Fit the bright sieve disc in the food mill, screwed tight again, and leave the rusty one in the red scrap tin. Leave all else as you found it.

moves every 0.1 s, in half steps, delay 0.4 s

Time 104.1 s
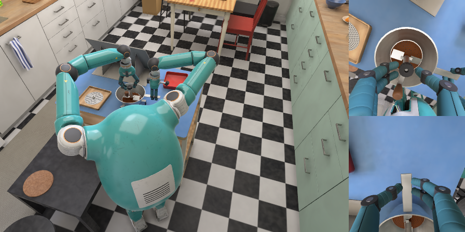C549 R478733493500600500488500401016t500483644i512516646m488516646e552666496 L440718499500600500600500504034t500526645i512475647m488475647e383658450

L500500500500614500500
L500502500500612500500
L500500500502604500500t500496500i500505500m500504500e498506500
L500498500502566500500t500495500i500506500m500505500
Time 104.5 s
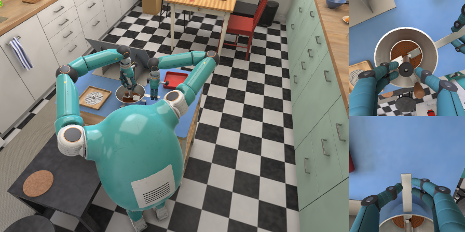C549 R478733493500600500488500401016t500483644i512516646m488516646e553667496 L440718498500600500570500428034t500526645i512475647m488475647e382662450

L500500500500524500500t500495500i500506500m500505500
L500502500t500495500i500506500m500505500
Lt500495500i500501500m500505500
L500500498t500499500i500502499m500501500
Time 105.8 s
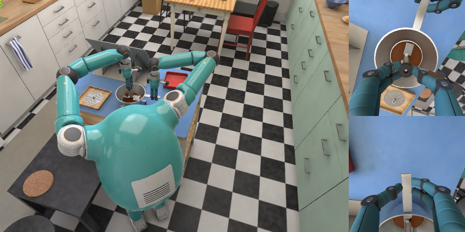C549 R478733493500600500488500401016t500483644i512516646m488516646e552666496 L440718498500600500518500402020t500518645i512482647m488482646e381664451

L500500502498388500500t500469483i500527488m500525489
L500498502500386500500m500524489e507478497
L500498502500386500500
L498500500498388500500
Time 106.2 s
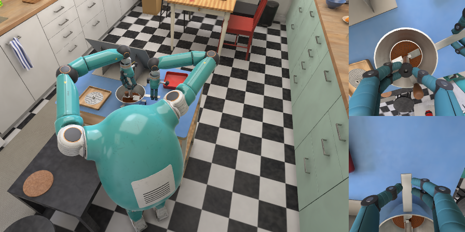C549 R478733493500600500488500401016t500483644i512516646m488516646e552666496 L440719499500600500585500447019t500518645i512482646m488482646e382662450

L498500500498388500500
L498500500500388500500
L498498500500386500500
L498500500498386500500e509478494
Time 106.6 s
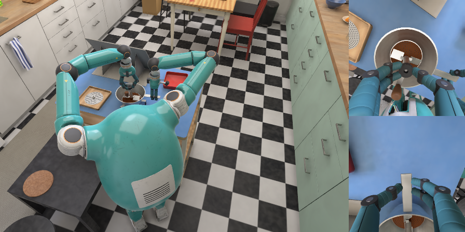C549 R478733493500600500488500401016t500483644i512516646m488516646e552666496 L440718499500600500596500528019t500518645i512482646m488483646e383658449

L498500500498386500500
L498500500500388500500
L498500498500388500500
L498500498498388500500
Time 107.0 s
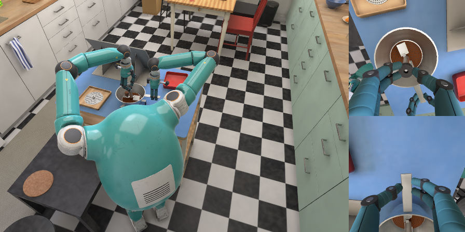C549 R478733493500600500488500401016t500483644i512516646m488516646e552666496 L440718499500600500544500590019t500518645i512482646m488483646e384654449

L498500498498386500500
L498500498498386500500e515472491
L498500498498388500500
L498500498498388500500
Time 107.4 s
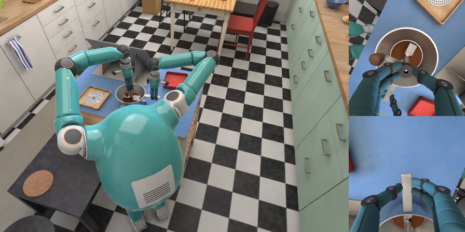C549 R478733493500600500488500401016t500483644i512516646m488516646e552666496 L439718499500600500463500593019t500518645i512482646m488482646e386650447

L500498498500388502500
L500500498500394502500t500476489i500520492m500519493
L500500498500434500500t500492497i500507498m500507498
L500500500500476500500t500501500i500499500m500499500
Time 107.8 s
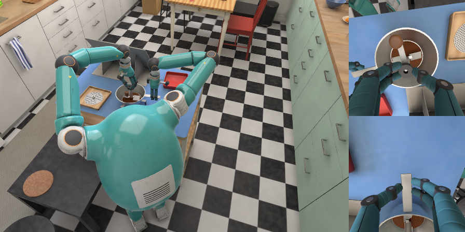C549 R478733493500600500488500401016t500483644i512516646m488516646e552667496 L439718499500600500406500535019t500518644i512482646m488482646e389645445

Lt500502500i500498500m500498500
Lt500503500i500497500m500497500
Lt500504500i500497500m500497500
Rt500529485i500476489 Li500497500m500497500
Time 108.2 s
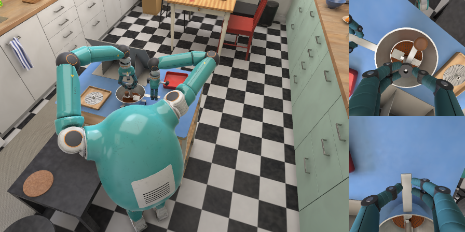C549 R478733493500600500488500401016t500483644i512516646m488516646e552667496 L439718499500600500403500475021t500519645i512481647m488481646e392640443

Lt500501500
Lt500501500i500498500
Lt500501500m500499500
Lt500502501m500499500
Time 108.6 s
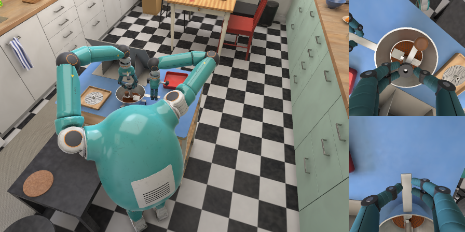C549 R478733493500600500488500401016t500483644i512516646m488516646e553667496 L439718499500600500403500475028t500523645i512478647m488478647e392640443

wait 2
L500500500500550500500
L500500500500600500500
L500500502500620500500
L502500502502620500500
L502500500502620500500
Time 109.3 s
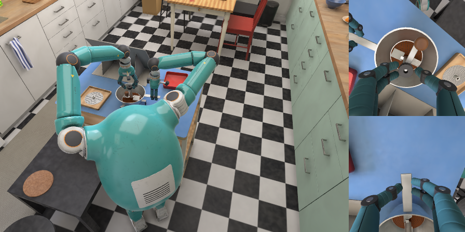C549 R478733493500600500488500401016t500483644i512516646m488516646e553667496 L439718499500600500402500479033t500526646i512475647m488476647e392640443

L502498500500620500500
L502500500500622500500e491520506
L502500500500622500500
L502500500502620500500
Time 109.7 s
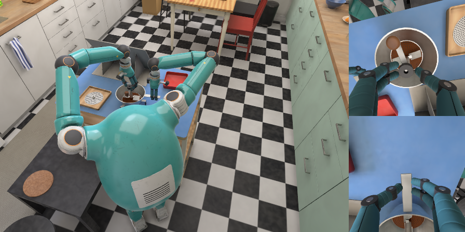C549 R478733493500600500488500401016t500483644i512516646m488516646e553667496 L439718499500600500421500561033t500526646i512475647m488476647e388645446

L502504500500620500500
L502500500500622500500
L502498498502622500500
L500500498502620500500
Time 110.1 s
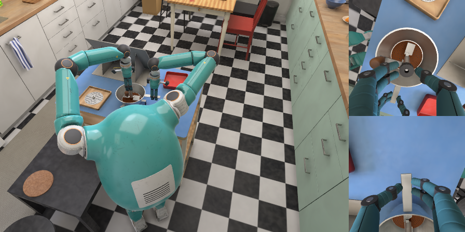C549 R478733493500600500488500401016t500483644i512516646m488516646e553666496 L440718499500600500499500600033t500526646i512475647m488476647e386650447

L500500498500620500500
L502500498500620500500e496512503
L502500498500622498500
L500500498502622500500
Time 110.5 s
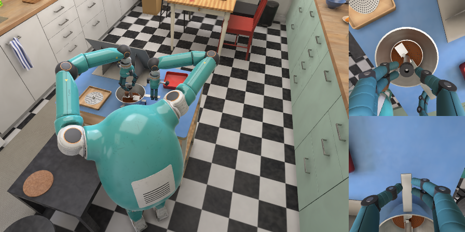C549 R478733493500600500488500401016t500483644i512516646m488516646e552666496 L440718499500600500578500563033t500526646i512475647m488476647e384655449

L500500500502620500500
L500500498500620500500
L500500498500620500500
L498500498502620500500
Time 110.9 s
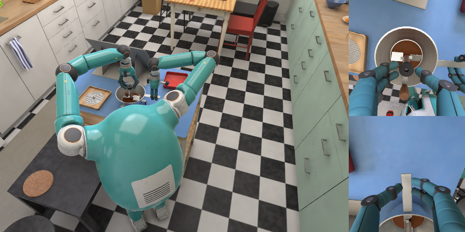C549 R478733493500600500488500401016t500483644i512516646m488516646e552666496 L440718498500600500598500478033t500526646i512475647m488476647e382659450

L500500500500614500500t500495500i500505500m500504500
L500500500500572500500t500494500i500506500m500505500
L500500500500526500500t500494500m500505500
Lt500494500i500501500m500505500
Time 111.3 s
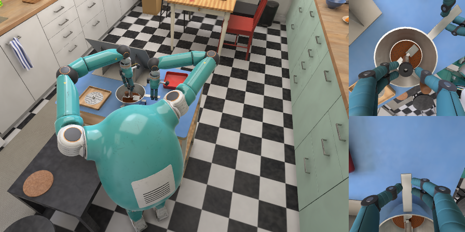C549 R478733493500600500488500401016t500483644i512516646m488516646e553666496 L440718498500600500545500411033t500526646i512475647m488476647e381663450

L500500498500500500500t500498499i500502499m500501499
Lt500487495i500512496m500510497
L500500500t500478489i500520492m500518493
Lt500477489i500521492m500519493
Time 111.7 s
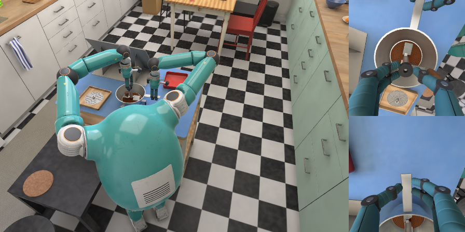C549 R478733493500600500488500401016t500483644i512516646m488516646e553666496 L439718498500600500503500400024t500520646i512479647m488479647e381665451

L502498500500492500500i500521492
L502498500500450500500
L502498500500406500500e504482497
L502498500498384500500
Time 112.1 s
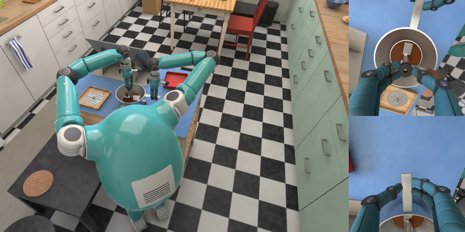C549 R478733493500600500488500401016t500483644i512516646m488516646e552666496 L439718498500600500503500400020t500518645i512480646m488481646e381665451

L502498502498378500500t500476489i500522492m500518493
L500498502500378500500
L500498502500378500500t500473486i500524490m500520491
L498498502498378500500t500470484i500526489m500523490
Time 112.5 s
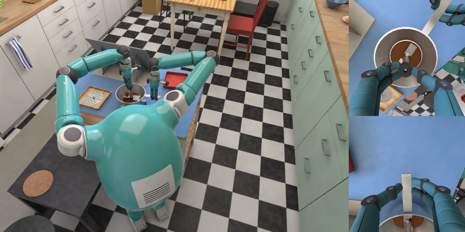C549 R478733493500600500488500401016t500483644i512516646m488516646e553666496 L440718498500600500547500412020t500518645i512480646m488482646e381663450

L498498502498378500500t500469482i500527488e507476495
L498498502500378500500
L496498501500378502500
L496498501498380500500
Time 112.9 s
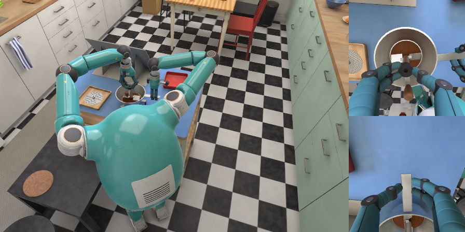C549 R478733493500600500488500401016t500483644i512516646m488516646e553666496 L440718498500600500598500482019t500518645i512481646m488482646e382660450

L496498501498380500500
L494500501498378500500
L496500499498378500500
L495498497498378500500
